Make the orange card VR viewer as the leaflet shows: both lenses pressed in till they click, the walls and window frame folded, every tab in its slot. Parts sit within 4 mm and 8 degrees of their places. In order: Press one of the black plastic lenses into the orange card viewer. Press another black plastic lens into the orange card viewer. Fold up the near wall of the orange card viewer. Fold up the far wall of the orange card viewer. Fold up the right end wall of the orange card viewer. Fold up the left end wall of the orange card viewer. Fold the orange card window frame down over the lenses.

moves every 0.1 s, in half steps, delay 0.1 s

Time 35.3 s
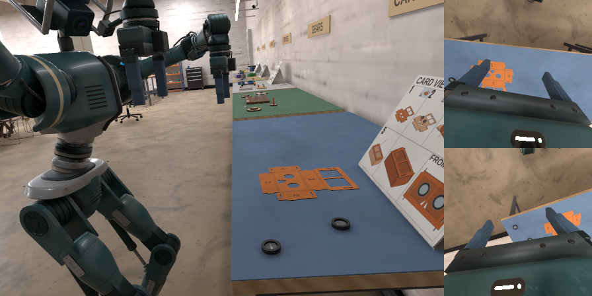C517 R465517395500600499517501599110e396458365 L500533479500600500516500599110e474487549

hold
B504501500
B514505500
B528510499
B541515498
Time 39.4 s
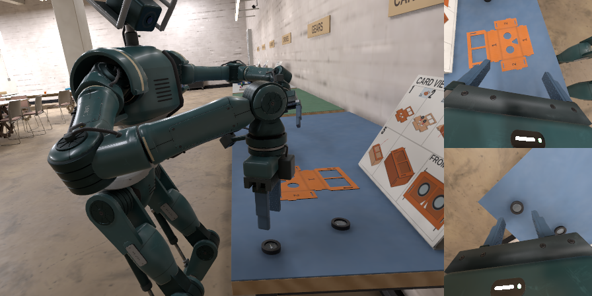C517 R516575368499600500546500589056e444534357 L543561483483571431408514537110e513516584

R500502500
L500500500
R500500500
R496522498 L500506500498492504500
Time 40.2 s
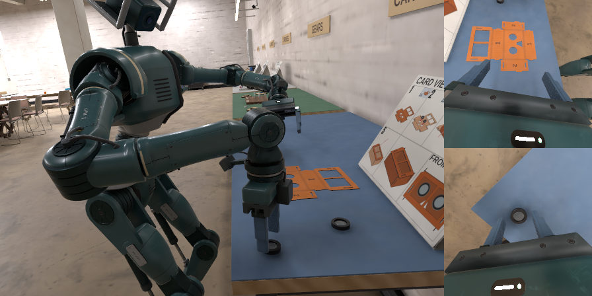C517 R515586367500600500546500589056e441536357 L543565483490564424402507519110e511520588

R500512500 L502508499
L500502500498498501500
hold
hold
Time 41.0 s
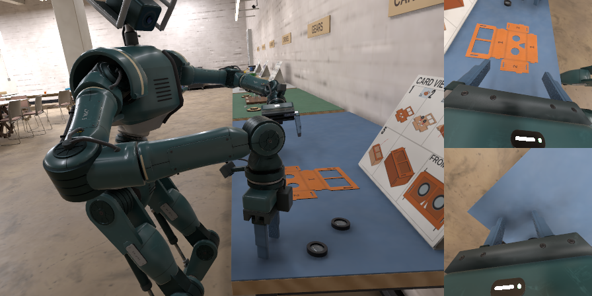C517 R515588367500600500546500589056e441537358 L543567482493561421401504512110e509521589

R523470494500498500500
R542486488
R554498484500498500500
R558500483499496498500
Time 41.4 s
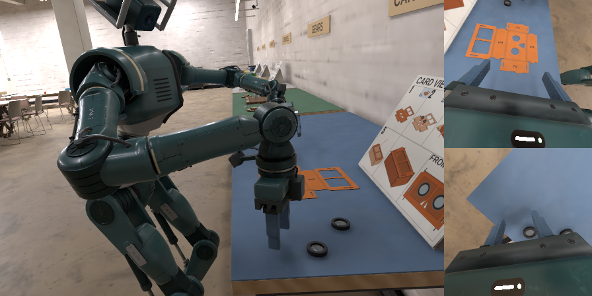C517 R521583365500600500545500589056e446537359 L543567482493561421401504512110e509521589

R558502483499496498500
R554502484500496500500
R535502489
hold
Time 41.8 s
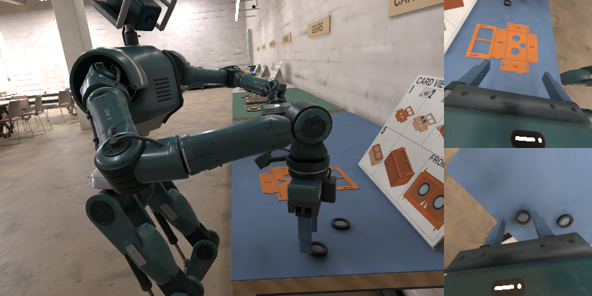C517 R533584362500600501542500591056e458538363 L543567482493561421401504512110e509521589

hold
R500498500499500498500
R500502500
R501512502
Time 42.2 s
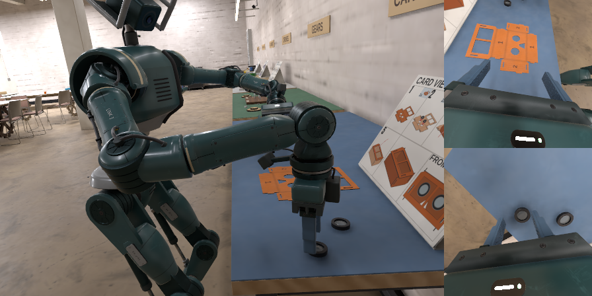C517 R534584362500600500542500591056e460538364 L543567482493561421401504512110e509521589

R505520503
R508526506
R508524506
R503516503
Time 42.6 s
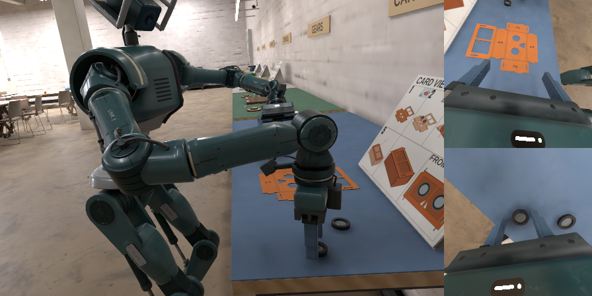C517 R535588363500600500542500591056e460539365 L543567482493561421401504512110e509521589

hold
R500500500
hold
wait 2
R500500500500500500460
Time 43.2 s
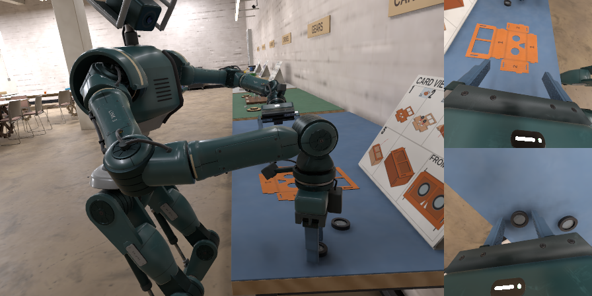C517 R535589363500600500542500591056e461540365 L543567482493561421401504512110e509521589

R500500500500500500460
R500500500500500500460
R500500500500500500460
R500500500500500500463
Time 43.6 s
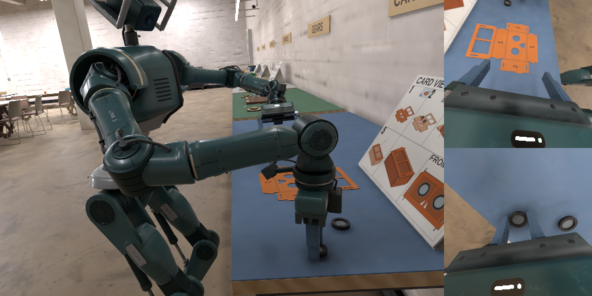C517 R535589363500600500542500591036e461540365 L543567482493561421401504512110e509521589

hold
R501486502 L500508497498494501500
R500460503e504494499 L501520492495486507500
R500450518500498500500 L502534483494486508500
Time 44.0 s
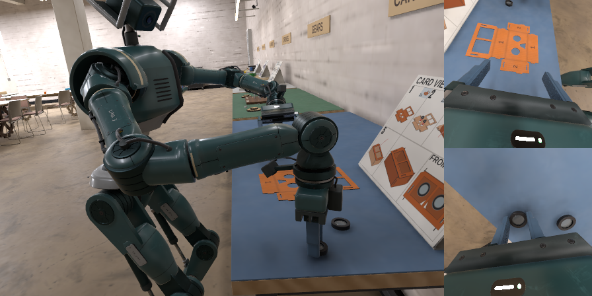C517 R535587363500600500542500591036e461540365 L543568482495560420400503509110e509522590

R503464547500492500500 L500544472495492504500
R506484573500488500500e513492503 L498538473
R509496589500486500500e516496507 L498518486
R507498596500484500500e524508516 L500504497
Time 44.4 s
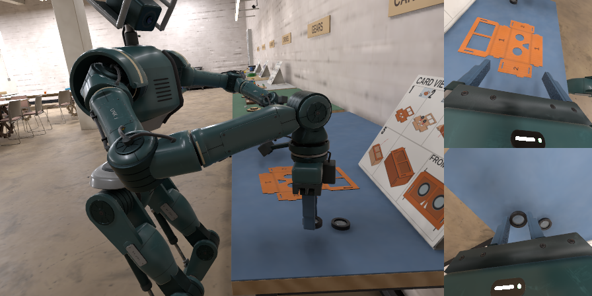C517 R536580375501600499537500593036e462538366 L543576477497557418400500504110e510526586

R507500599501484502500e529506520
R508502597501484502500e532498520
R508500597500484500500
R507500599500484500500
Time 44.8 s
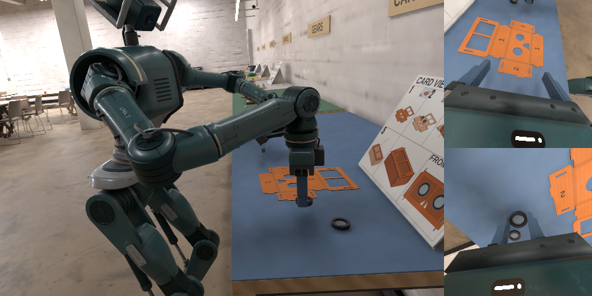C517 R538580396500600500525500597036e469539369 L543576477497557418400500504110e510526586

R508500597500484500500e541498531
R508502597500486500500e543494532
R508500597502486499500
R508500600503484500500 L500498500
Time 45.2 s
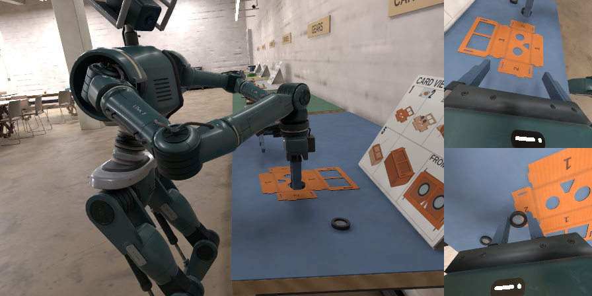C517 R540581418500600499514501599036e477539377 L543576477497557418400500504110e510526586

R508500597501484502500e547490547
R506502576500488500500e537484535
R503500534e516494516
R501500507
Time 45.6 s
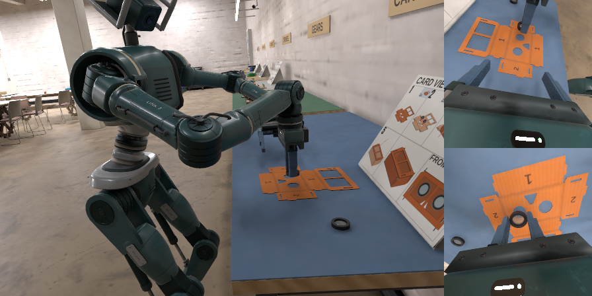C517 R542581436500600500504500600036e487538386 L543576477497557418400500504110e510526586

hold
hold
R497522497
R496542495500504500500
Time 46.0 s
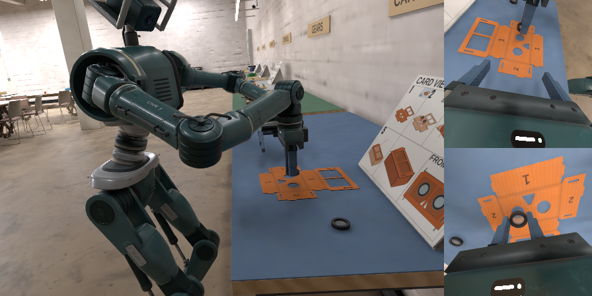C517 R542581436501600500504500600036e487538386 L543576477497557418400500504110e510526586

R497538497
R500524500
R500516500
R501512502
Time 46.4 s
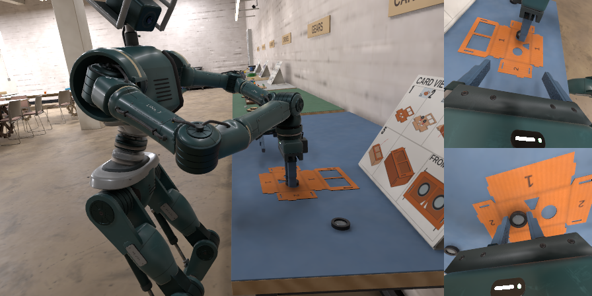C517 R541589435500600500506500600036e485541386 L543576477497557418400500504110e510526586

R500512500
R500518500
R500522500
R500526500
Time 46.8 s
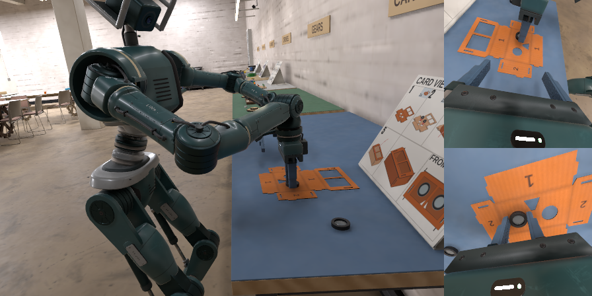C517 R541589435501600500505500600036e485541386 L543576477497557418400501503110e510526586

R500528500
R500524500
R497514500
R497504500
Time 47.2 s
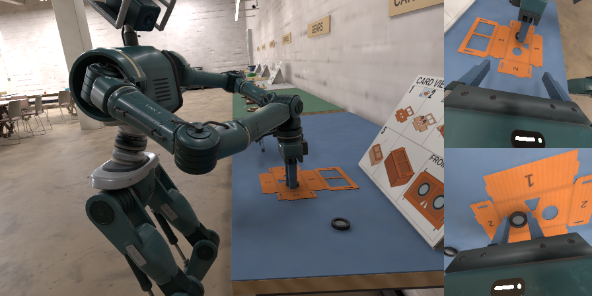C517 R541590435501600500505500600036e485541386 L543576477497557418400501503110e510526586

R497502500
hold
hold
hold
R500490500
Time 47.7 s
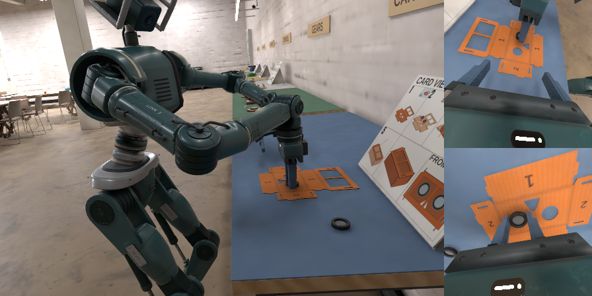C517 R541590435501600500505500600036e485541386 L543576477497557418400500504110e510526586

R500478500
R500470500
R500472500
R500484500
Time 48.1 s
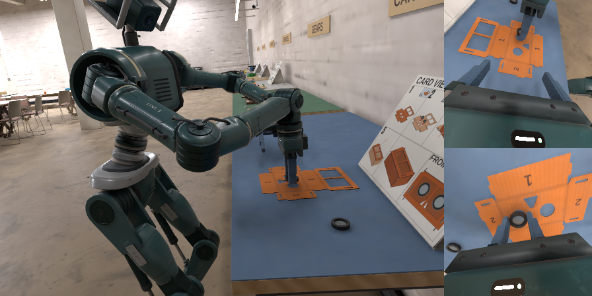C517 R541585435501600500505500600036e486540386 L543576477497557418400500504110e510526586

hold
hold
R500510500
R498520501
R498522501
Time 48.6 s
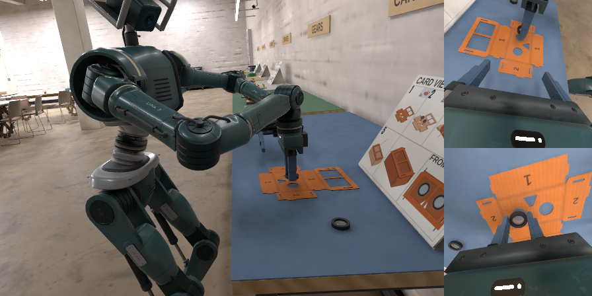C517 R541584435500600500505500600036e486539386 L543576477497557418400500503110e510526586

R500520500
R500516500
R500512500
R500516500
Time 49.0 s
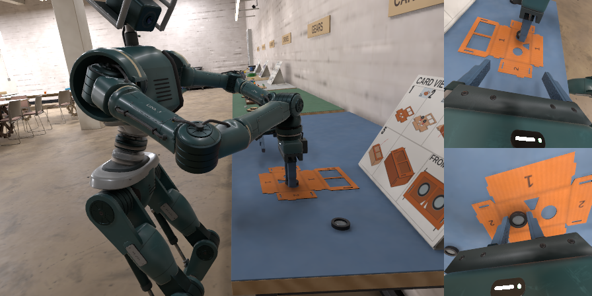C517 R541589435500600500505500600036e485541386 L543576477497557418400500503110e510526586

R500520500
R500526500
R500532500
hold
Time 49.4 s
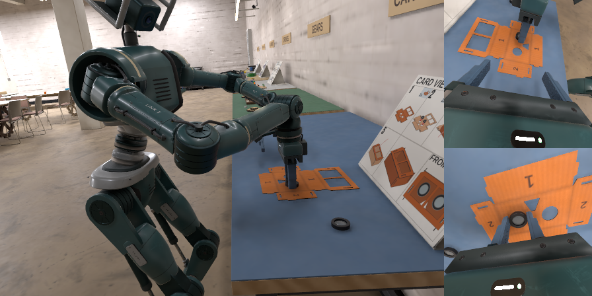C517 R541590435501600500505500600036e485541386 L542575477497557418400501504110e510526586

hold
R499514498
R499500498
R497496500
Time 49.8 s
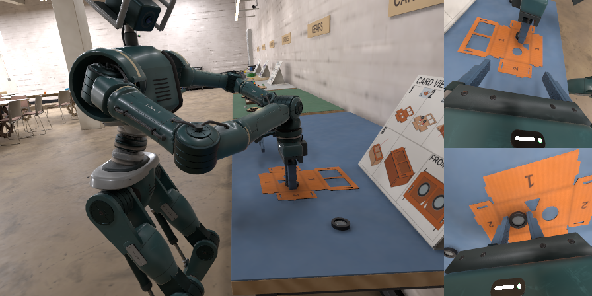C517 R541590435501600500505500600036e485541386 L543576477497557418400501503110e510526586

hold
R500498500
hold
hold
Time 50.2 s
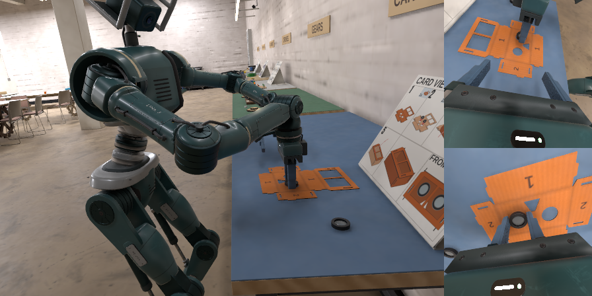C517 R541590435500600500505500600036e485541386 L543576477497557418400500504110e510526586

hold
R500488500
R500476500e503498503
R500470500
